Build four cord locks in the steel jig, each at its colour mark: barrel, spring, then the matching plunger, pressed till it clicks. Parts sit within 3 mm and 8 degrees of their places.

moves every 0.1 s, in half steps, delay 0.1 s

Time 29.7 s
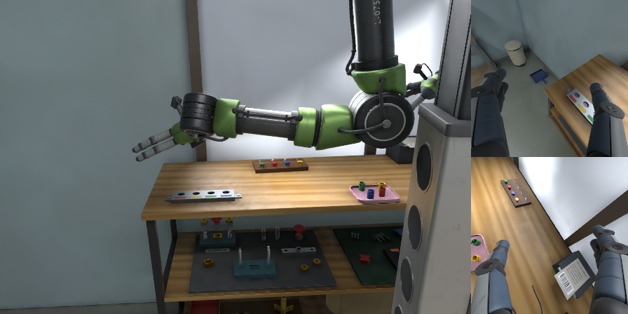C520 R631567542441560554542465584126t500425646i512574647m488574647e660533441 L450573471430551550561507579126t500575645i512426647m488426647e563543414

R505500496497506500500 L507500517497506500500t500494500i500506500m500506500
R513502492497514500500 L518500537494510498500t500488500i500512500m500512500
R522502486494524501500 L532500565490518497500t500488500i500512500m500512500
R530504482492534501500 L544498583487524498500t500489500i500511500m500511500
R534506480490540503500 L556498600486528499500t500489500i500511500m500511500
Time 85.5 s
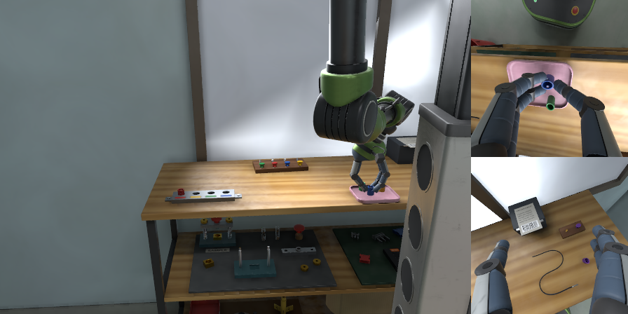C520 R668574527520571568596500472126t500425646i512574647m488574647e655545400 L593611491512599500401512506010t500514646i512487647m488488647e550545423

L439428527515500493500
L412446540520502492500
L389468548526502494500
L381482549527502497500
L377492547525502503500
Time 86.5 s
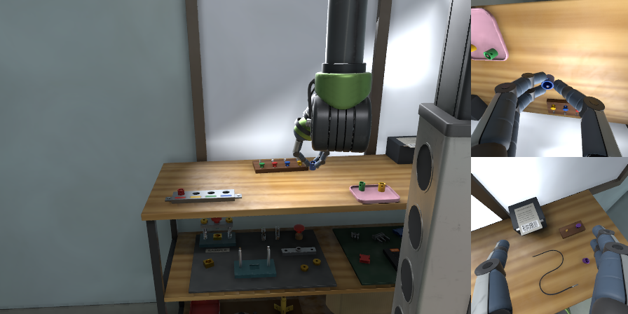C520 R668574527520571568596500472126t500425646i512574647m488574647e655545400 L548600508512596525401510512010t500514646i512487647m488488647e544544407

L369500511499500514500
L368500506495500514500
L367500500489500512500
L367500496485500511500
L367500490480502508500
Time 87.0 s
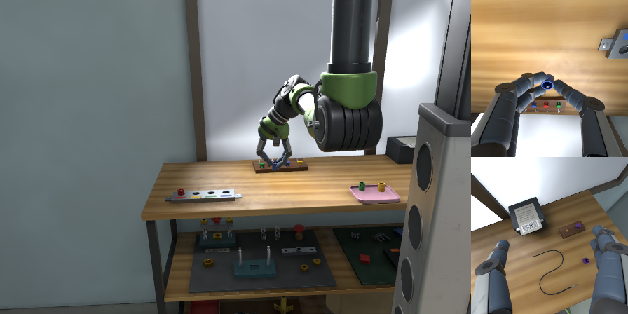C520 R668574527520571568596500472126t500425646i512574647m488574647e655545400 L517600509503598520401501512010t500514646i512487647m488488647e547544410

L367504483476502502500
L369510480472502497500
L373520478470502493500
L392538479471502492500
L415554481477502491500
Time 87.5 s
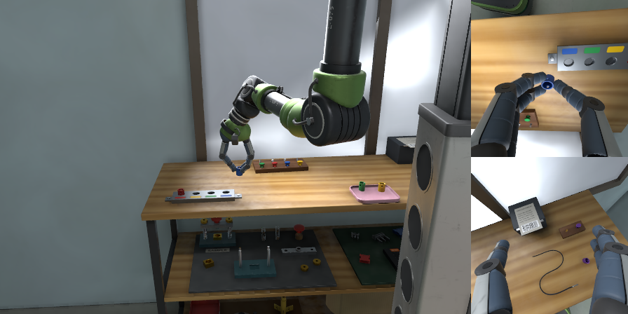C520 R668574527520571568596500472126t500425646i512574647m488574647e655545400 L493604506507600501401506513010t500514646i512487647m488488647e543544424

L451560487486502495500
L476552492
L494532495
L500514497
hold
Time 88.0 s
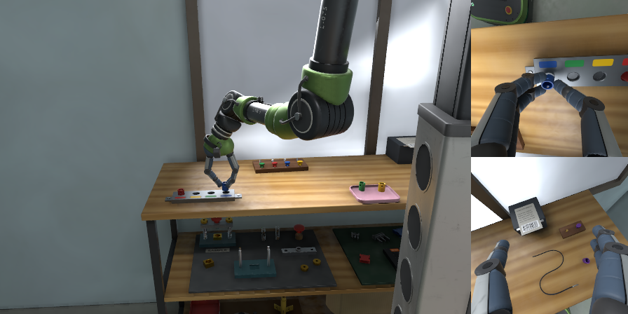C520 R668574527520571568596500472126t500425646i512574647m488574647e655545400 L487613504509599495401510513010t500514646i512487647m488488647e539544429

hold
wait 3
L503498500
hold
hold
hold
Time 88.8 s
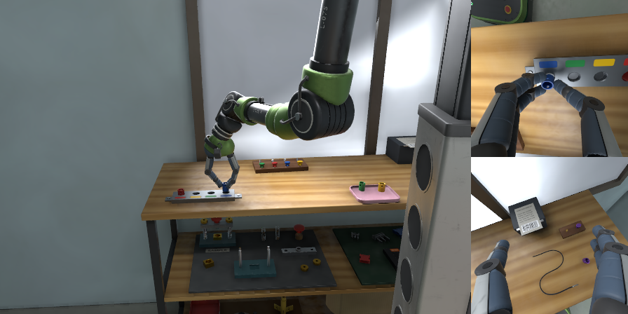C520 R668574527520571568596500472126t500425646i512574647m488574647e655545400 L487613504509599495401509513010t500514646i512487647m488488647e540544429

hold
L501502496501498498500
L501508496503496500500
L501512496
L500514497
L500512497
L501510498
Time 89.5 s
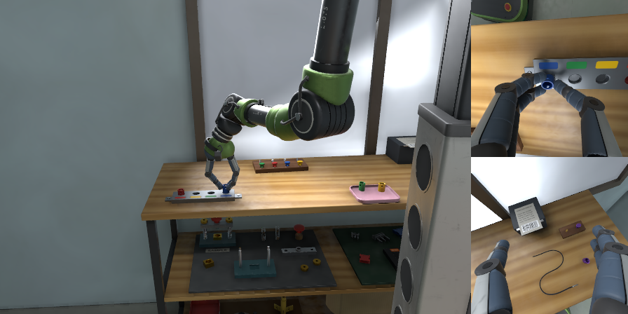C520 R668574527520571568596500472126t500425646i512574647m488574647e655545400 L487616504509600496401509512010t500514646i512487647m488488647e539544429

L501508498
hold
hold
hold
Li500502499m500501500
Lt500499500i500501500m500501500
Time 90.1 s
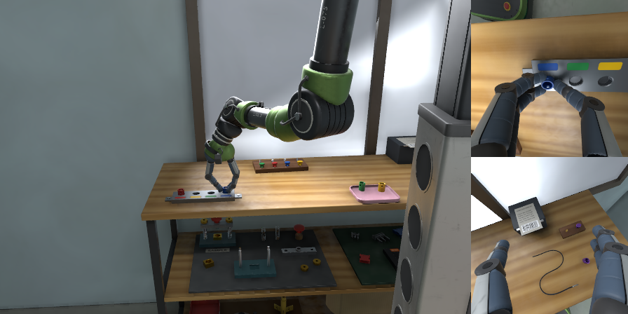C520 R668574527520571568596500472126t500425646i512574647m488574647e655545400 L487617504509600496401509512010t500514646i512487647m488488647e539544429

Lt500501500i500499500m500499500
Lt500502500i500498500m500498500
Lt500504500i500497500m500496500
Li500497500
Li500498500
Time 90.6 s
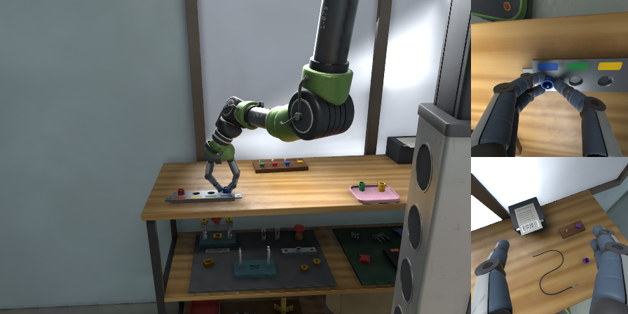C520 R668574527520571568596500472126t500425646i512574647m488574647e655545400 L487617504509600496401509512016t500517646i512484647m488485647e539544429

Lt500502500
hold
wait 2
L501478498t500503500i500498500m500497500
L506454499t500504500
L524430508506508505500t500502500
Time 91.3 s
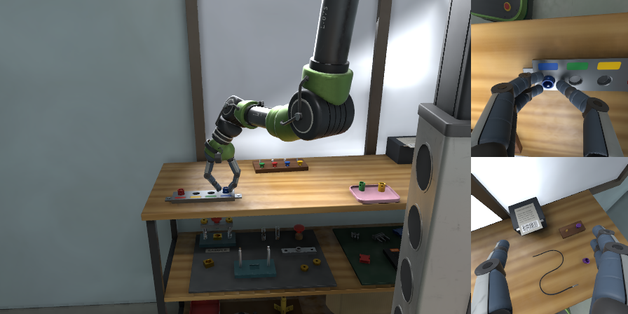C520 R668574527520571568596500472126t500425646i512574647m488574647e655545400 L487614504509600496401509512022t500521645i512482647m488482647e540544428

L548422515513516507500t500499500
L577432526520526510500
L600450532523534512500t500499500
L619472537526538512500
L628486538526540509500
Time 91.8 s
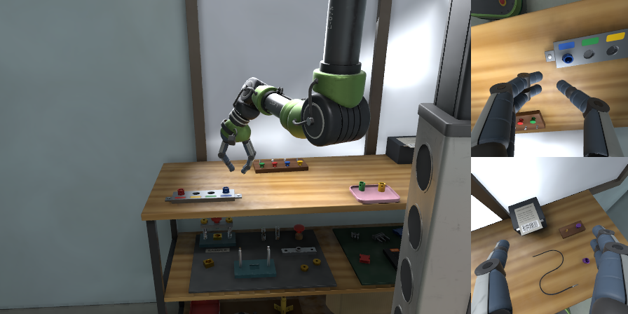C520 R668574527520571568596500472126t500425646i512574647m488574647e655545400 L503602510502600509405499530022t500520645i512481647m488481647e546545418

L633494534523538506500
L635498528520538502500
L638498521514538501500
L640500515510538497500
L640500507505538496500
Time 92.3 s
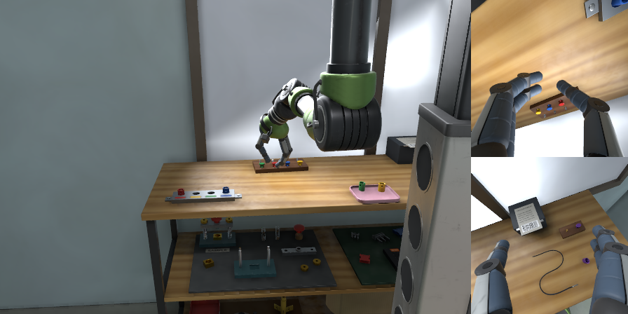C520 R668574527520571568596500472126t500425646i512574647m488574647e655545400 L535601516504598521419491557022t500520645i512481647m488481647e546544408

L640500500501538496500
L641500493495538496500
L641500486490538497500
L640500477484538498500
L637502471478538499500
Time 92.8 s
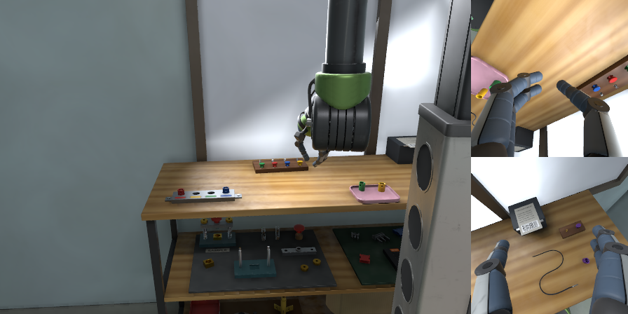C520 R668574527520571568596500472126t500425646i512574647m488574647e655545400 L562601515509598515435494576022t500520645i512481647m488481647e543544410

L633506465473538503500
L627512464472538505500
L616528463473536507500
L598540467475532507500
L566548476483522507500
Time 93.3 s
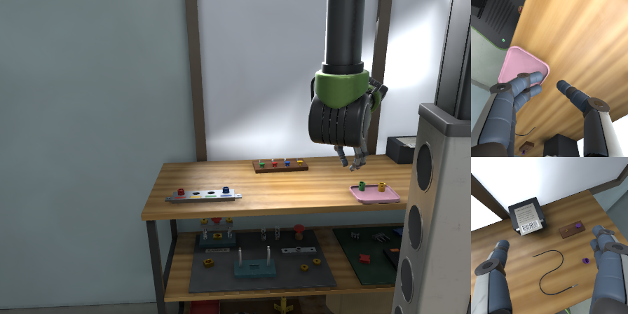C520 R668574527520571568596500472126t500425646i512574647m488574647e655545400 L588605507506600494457508590022t500520645i512481647m488481647e547545420

L537546487490512503500
L513534492
L502516497498502499500
hold
hold
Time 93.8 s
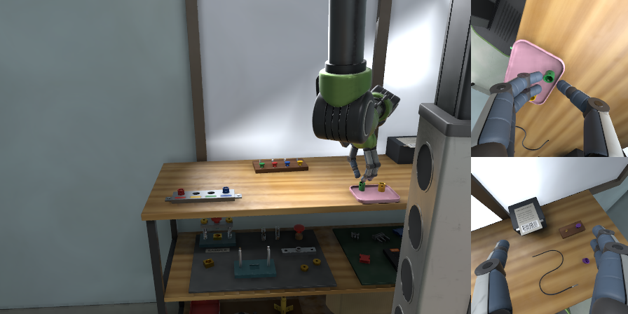C520 R668574527520571568596500472126t500425646i512574647m488574647e655545400 L592612505504599490463511592022t500520645i512481647m488481647e549545423

hold
hold
L500510497
L500522497
L500528497
L500526497
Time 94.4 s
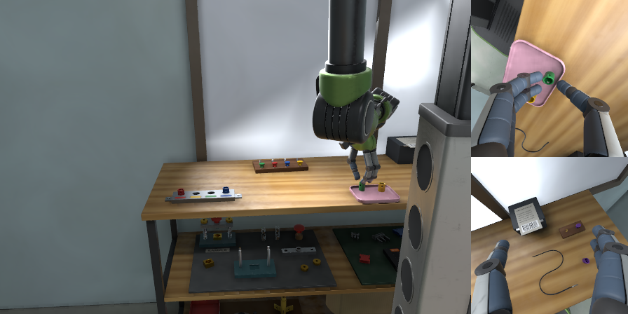C520 R668574527520571568596500472126t500425646i512574647m488574647e655545400 L592615505504599489462511592022t500520645i512481647m488481647e550544423

L500518497
hold
hold
hold
Lt500496500i500505500m500505500
Lt500495500i500506500m500506500
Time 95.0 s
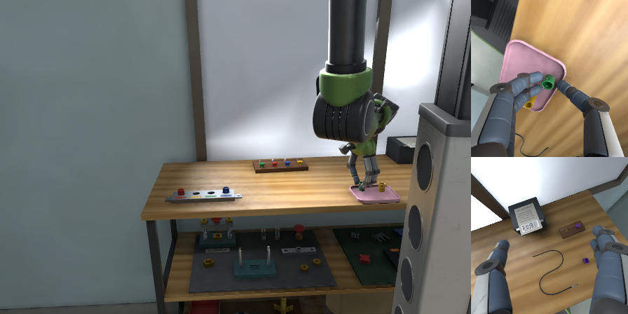C520 R668574527520571568596500472126t500425646i512574647m488574647e655545400 L592617505504599490463511592019t500518645i512483647m488483647e550544423

Lt500495500i500506500m500506500
Lt500495500i500506499m500506499
Lt500495500i500506499m500506499
Lt500499499i500502499m500502499
Lt500497498i500502499m500502499
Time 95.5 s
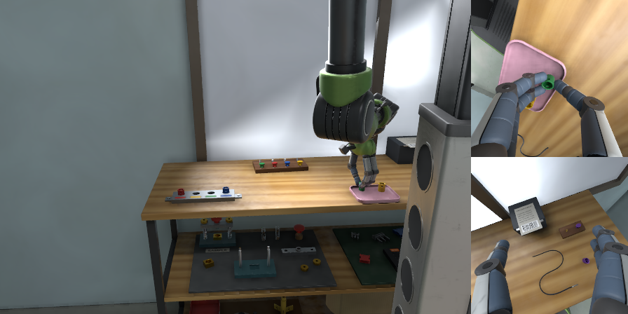C520 R668574527520571568596500472126t500425646i512574647m488574647e655545400 L592617505504599490462511592011t500515646i512488647m488488647e550544423

hold
hold
hold
L498480499
L497458500
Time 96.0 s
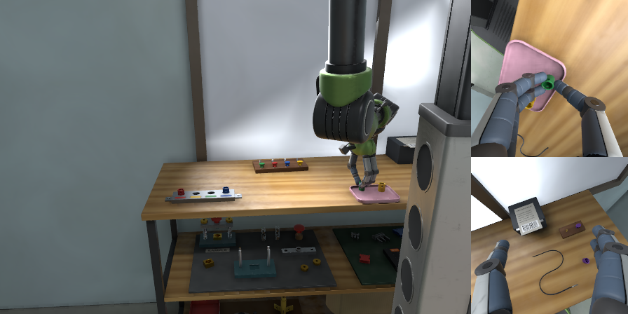C520 R668574527520571568596500472126t500425646i512574647m488574647e655545400 L592616505504599490462511592010t500515645i512487647m488487647e550544423

L485432504504496498500
L467418508508490496500
L437426516515480493500
L409444523521472491500
L389466528526466492500
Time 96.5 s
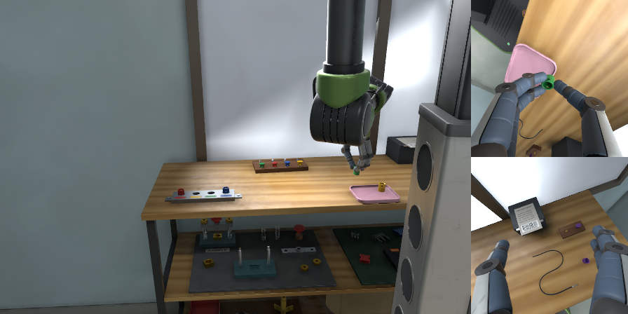C520 R668574527520571568596500472126t500425646i512574647m488574647e655545400 L584602508509600497454506589010t500515645i512487647m488487647e546545418

L377480530527464493500
L371490528525464496500
L371496525524464498500
L370500520519466501500
L368500516516466502500
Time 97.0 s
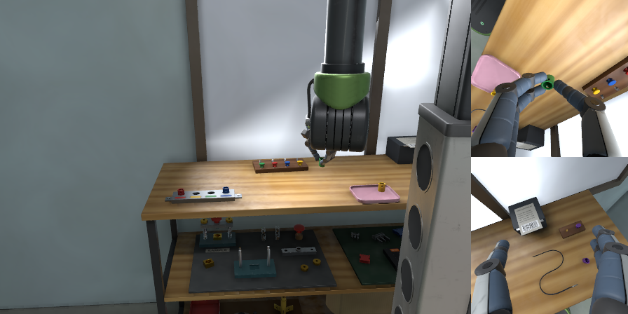C520 R668574527520571568596500472126t500425646i512574647m488574647e655545400 L554600515510598519431493572010t500515645i512487647m488487647e543544408

L367500510512466504500
L366500505509466504500
L366500497504466505500
L367500493499466504500
L366498487494466501500
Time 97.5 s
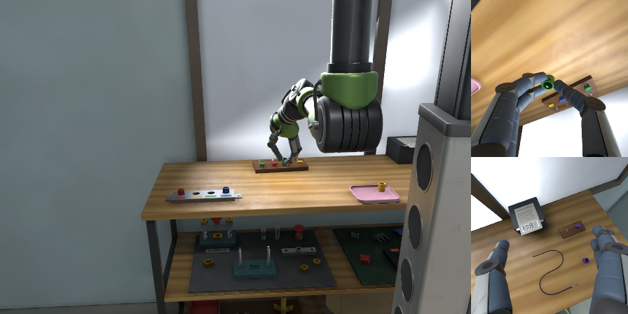C520 R668574527520571568596500472126t500425646i512574647m488574647e655545400 L526600516503597524416490553010t500515645i512487647m488487647e546544407

L367498483490464500500
L368498479487464498500
L369500472482464497500
L372500469480464493500
L375504464477464491500
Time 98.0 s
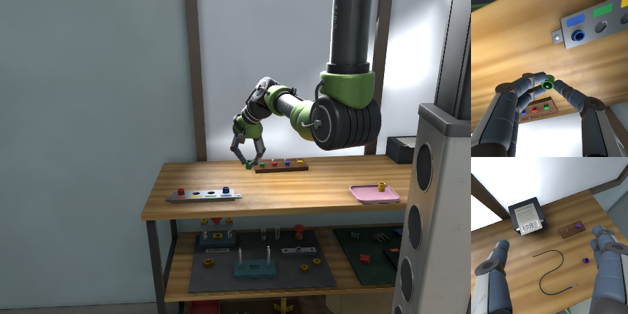C520 R668574527520571568596500472126t500425646i512574647m488574647e655545400 L500600512501599516405496532010t500515645i512487647m488487647e546545416

L381510463477464488500
L388518464475464487500
L407536468478468486500
L425552473481474489500
L456558483487484493500
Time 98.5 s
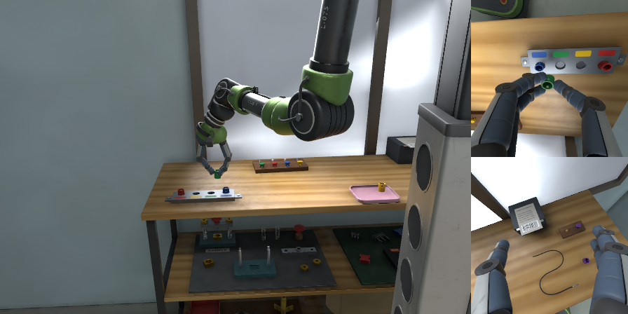C520 R668574527520571568596500472126t500425646i512574647m488574647e655545400 L477607504510600499401510506010t500515645i512487647m488487647e537544430

L477550491
L495532496
L502516497500500500500
hold
hold
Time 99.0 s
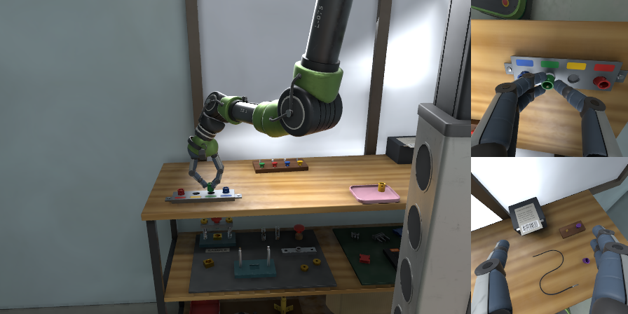C520 R668574527520571568596500472126t500425646i512574647m488574647e655545400 L476613504511599498401511504010t500515645i512487647m488487647e535543433

L501498498
hold
L500500497500498500500
L500504497502494501500
L500510497502492501500
L501512498
L501512498
L500512500
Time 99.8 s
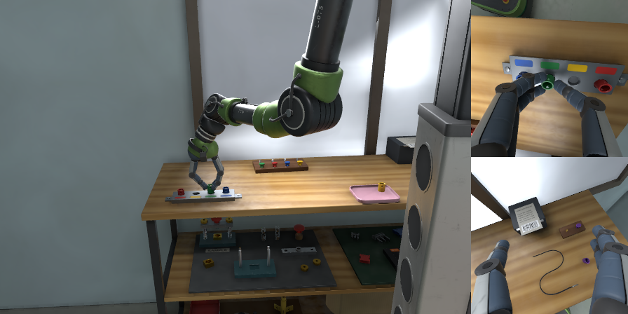C520 R668574527520571568596500472126t500425646i512574647m488574647e655545400 L475615503510599499401510501010t500515645i512487647m488487647e535543433

L501512498
hold
L501502498
hold
hold
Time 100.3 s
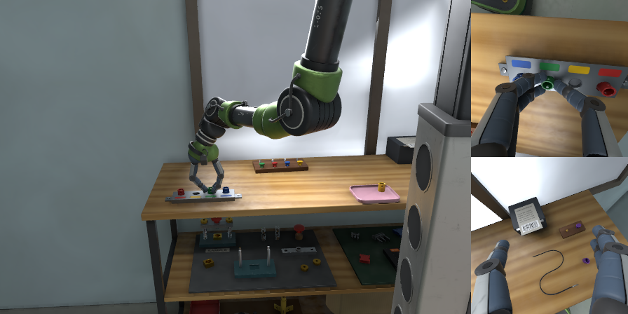C520 R668574527520571568596500472126t500425646i512574647m488574647e655545400 L475617504510599499401510501010t500515645i512487647m488487647e535543434

Lt500499500
Li500501500m500501500
Lt500501500i500499500m500499500
Lt500502500i500497500m500497500
Lt500503500i500497500m500497500
hold
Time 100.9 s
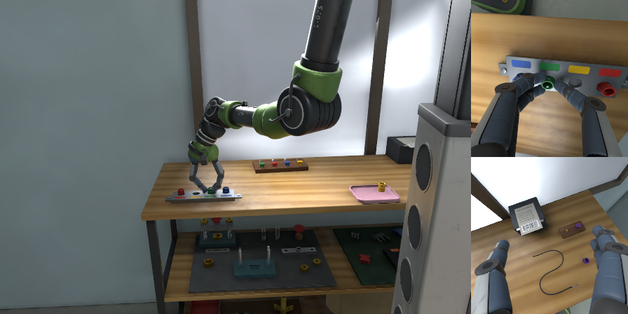C520 R668574527520571568596500472126t500425646i512574647m488574647e655545400 L475617504510599499401510501015t500517645i512485647m488485647e535543434

Lt500501500i500498500m500498500
hold
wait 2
L501478498t500502500i500498500m500498500
L506456499502500501500
L524430505506504505500i500498500
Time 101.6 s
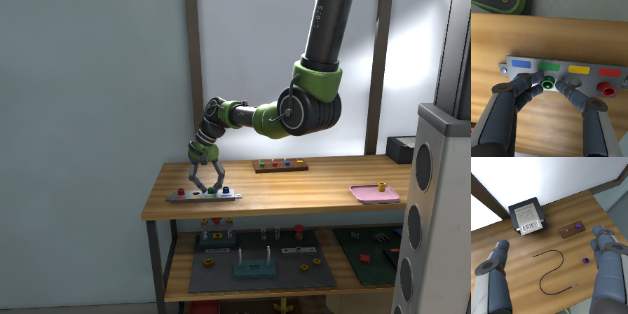C520 R668574527520571568596500472126t500425646i512574647m488574647e655545400 L475614504510599499401510501020t500519645i512482647m488482647e535543433

L550418509511510508500
L583426518518518513500
L610446525526524516500
L628470528528526515500
L637484529529526511500
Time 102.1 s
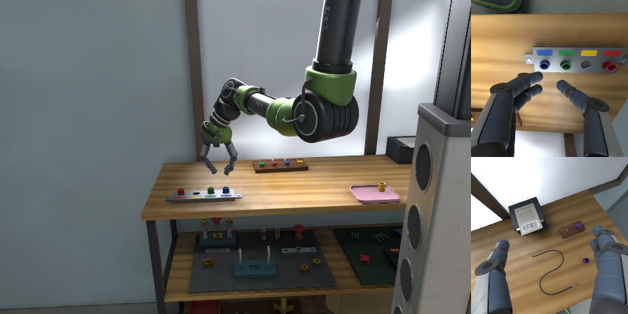C520 R668574527520571568596500472126t500425646i512574647m488574647e655545400 L492601508501599512401500514022t500520646i512481647m488482647e544545420

L638494528527526507500
L637498525525526503500
L638500521520526500500
L639500516517526497500
L639500512512524497500
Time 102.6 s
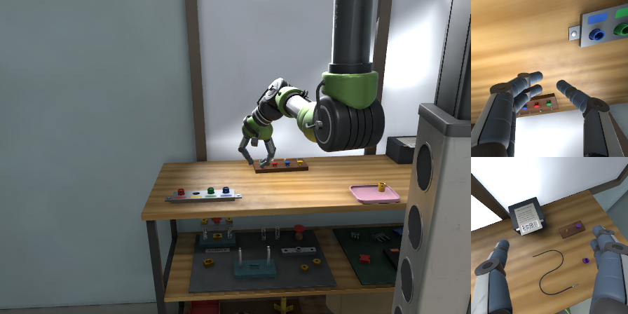C520 R668574527520571568596500472126t500425646i512574647m488574647e655545400 L519600514501596527405493530022t500520646i512481647m488481647e547544407

L640500507509524494500
L639500502503524492500
L640500497500524490500
L639500492494524491500
L639500489491524491500
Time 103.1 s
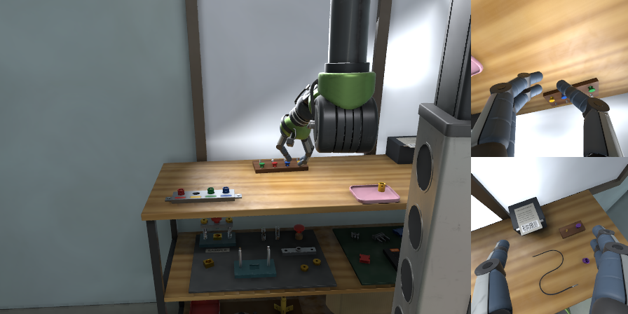C520 R668574527520571568596500472126t500425646i512574647m488574647e655545400 L549600515510595530411495546022t500520646i512481647m488481647e543544406

L638500483486524495500
L637500478482526497500
L638498473478526499500
L638500469474526501500
L638504466471526506500
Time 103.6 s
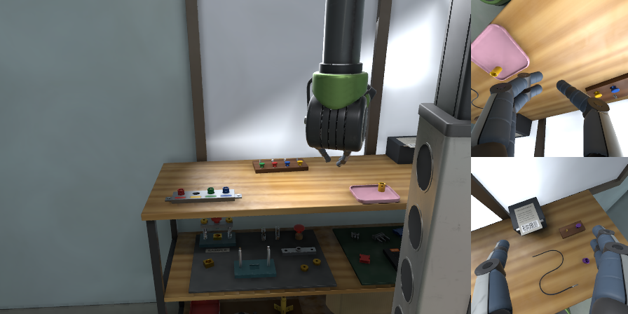C520 R668574527520571568596500472126t500425646i512574647m488574647e655545400 L581600510516598515422503562022t500520646i512481647m488481647e544545415

L635514464469526509500
L621530466470524511500
L601546469475522511500
L567552479481514509500
L535548489
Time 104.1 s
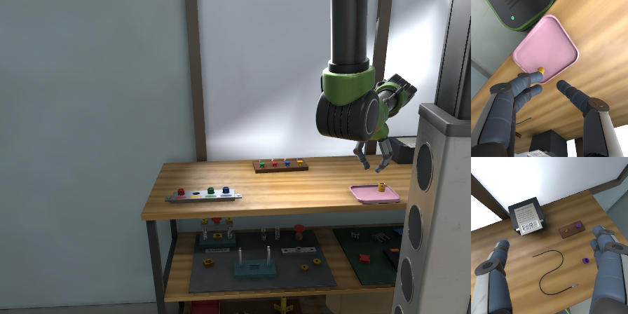C520 R668575527520571568596500472126t500425646i512574647m488574647e655545400 L605607503508599493432510573022t500520646i512481647m488481647e555544428

L514532495
L502516497
hold
hold
hold
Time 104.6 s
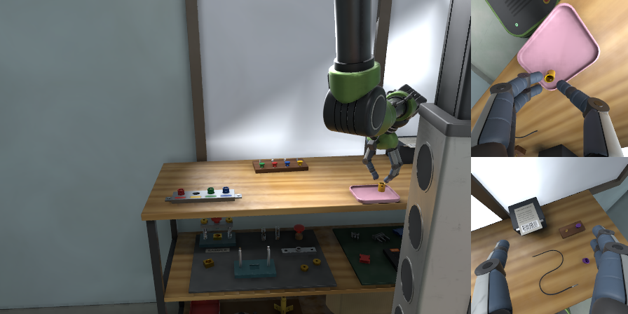C520 R668574527520571568596500472126t500425646i512574647m488574647e655545400 L606612502508599491433511573022t500520646i512481647m488481647e557543430

hold
hold
L497500500
hold
hold
L498498499
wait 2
L501510496500502500500
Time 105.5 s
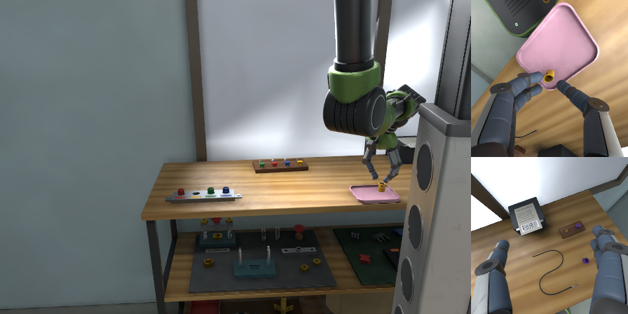C520 R668574527520571568596500472126t500425646i512574647m488574647e655545400 L606612503508599492433511573022t500520646i512481647m488481647e557543430

L501520496
L501528496
L500526497
hold
hold
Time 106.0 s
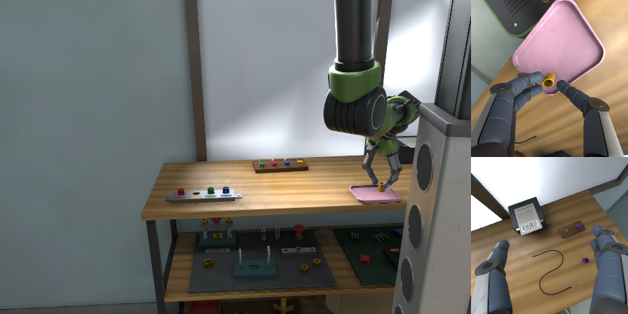C520 R668574527520571568596500472126t500425646i512574647m488574647e655545400 L606616502508599491433512574022t500520646i512481647m488481647e557543430

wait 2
Lt500495500i500506500m500506500
L498500499
Lt500495500i500506500m500506500
Lt500495500i500506500m500506500
Lt500495500i500506500m500506500
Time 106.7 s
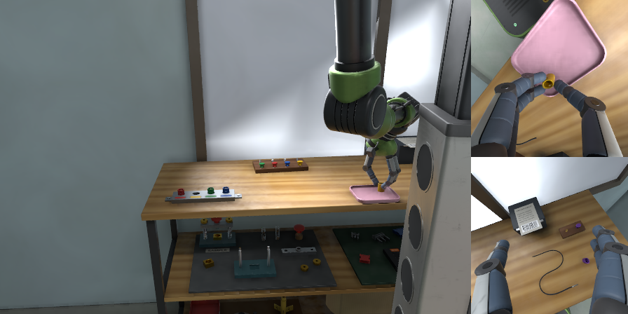C520 R668574527520571568596500472126t500425646i512574647m488574647e655545400 L606617502508599491433512574011t500515646i512487647m488487647e557543430

Lt500498499i500502499m500502499
Lt500497498i500502498m500502498
Li500502498
hold
Lt500498499
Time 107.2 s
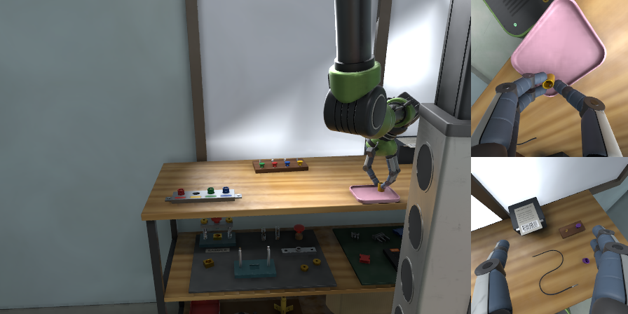C520 R668574527520571568596500472126t500425646i512574647m488574647e655545400 L606617502508599491433512574009t500514645i512487647m488488646e557543430

hold
hold
L500478497
L497456498
L481428499
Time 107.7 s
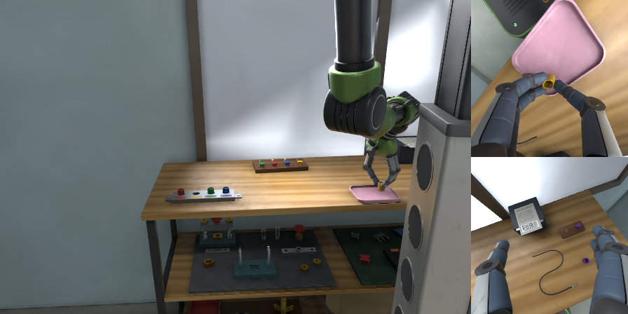C520 R668574527520571568596500472126t500425646i512574647m488574647e655545400 L606613502508599491434512574009t500514645i512488647m488489646e557543430

L460414498502498501500
L424422499
L392442499499496502500
L371466498499494502500
L362480499499494502500
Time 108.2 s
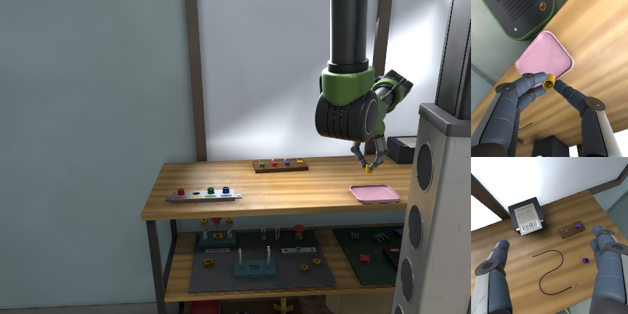C520 R668574527520571568596500472126t500425646i512574647m488574647e655545400 L590600502508599492432511572009t500514645i512488647m488489646e549545423

L360492500500494500500
L360496500500494500500
L360498500500494503500
L360498500500494503500
L361500498500494503500
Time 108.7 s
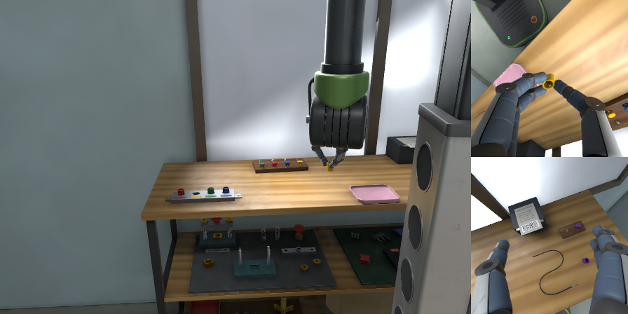C520 R668574527520571568596500472126t500425646i512574647m488574647e655545400 L560599503508599491429512569009t500514645i512488647m488489646e544545412

L360500500500494503500
L360500500500494503500
L360500500500494503500
L360500500500494503500
L360500500500494503500
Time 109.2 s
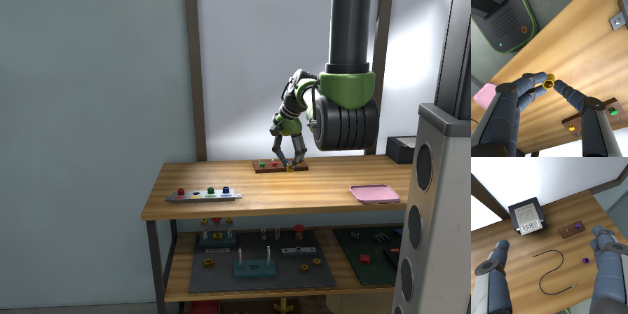C520 R668574527520571568596500472126t500425646i512574647m488574647e655545400 L531599503508599492426512566009t500514645i512488647m488489646e546544410

L360498500500494503500
L360498500500494503500
L360498500499494502500
L360498500499494502500
L360500500499494502500
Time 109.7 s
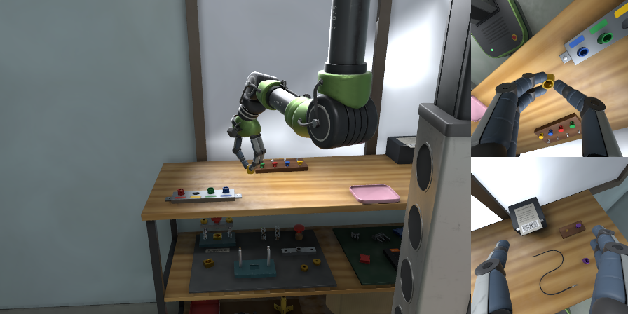C520 R668574527520571568596500472126t500425646i512574647m488574647e655545400 L501599504508599491423512562009t500514645i512488647m488489646e545545418

L360502500500494503500
L360510500500494503500
L365520499500494503500
L382540499500494503500
L407556499
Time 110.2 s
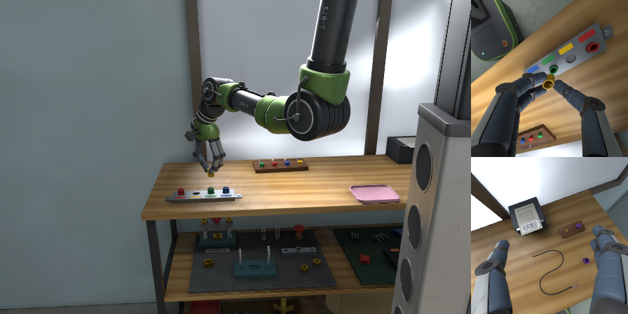C520 R668574527520571568596500472126t500425646i512574647m488574647e655545400 L472602504508599492420511559009t500514645i512488647m488489646e535543430

L442562498
L474554498
L494534498
L501516498
hold
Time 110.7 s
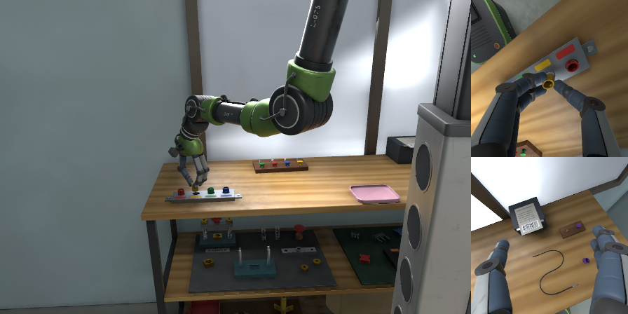C520 R668574527520571568596500472126t500425646i512574647m488574647e655545400 L464613504507599492419511558009t500514645i512488647m488489646e531542434

hold
hold
Lt500497499i500503499m500501500
hold
L502496497
hold
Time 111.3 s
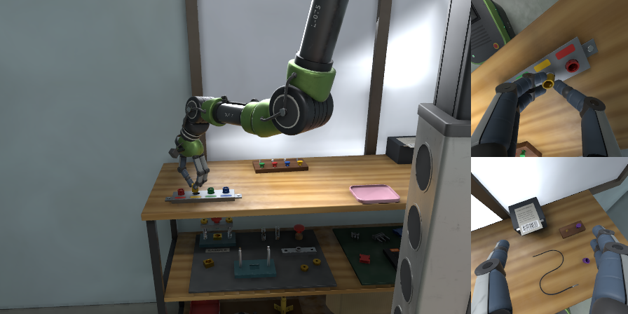C520 R668574527520571568596500472126t500425646i512574647m488574647e655545400 L464613504507599492419510558009t500514645i512488647m488488647e531542434

hold
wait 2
L503504500
L504508498498500499500
L504512498
L501512498
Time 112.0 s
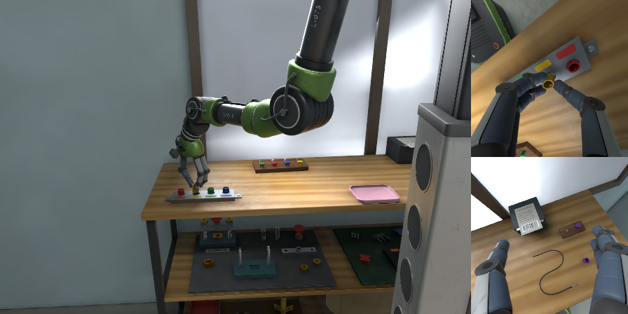C520 R668574527520571568596500472126t500425646i512574647m488574647e655545400 L465614504507599491419511558009t500514645i512488647m488488647e531542434

L501512498
L500512500
L501512498
hold
hold
